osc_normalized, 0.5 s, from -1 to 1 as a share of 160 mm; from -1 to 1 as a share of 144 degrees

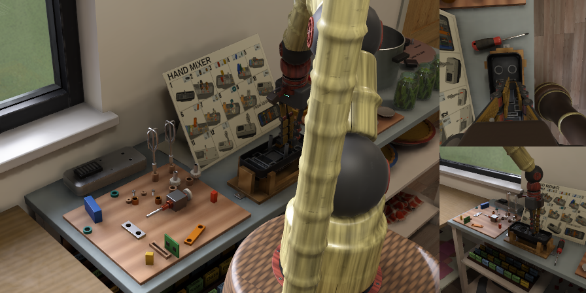R 477 -551 128, -1 -10 -100, -100 7 0, 15. Base. Camera -300 695 1038, 53 -64 -55, -75 -66 5

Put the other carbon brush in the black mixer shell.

[0.002, 0.007, -0.010, 0.000, 0.000, 0.002, 0.86, 0.000, 0.000, 0.000]
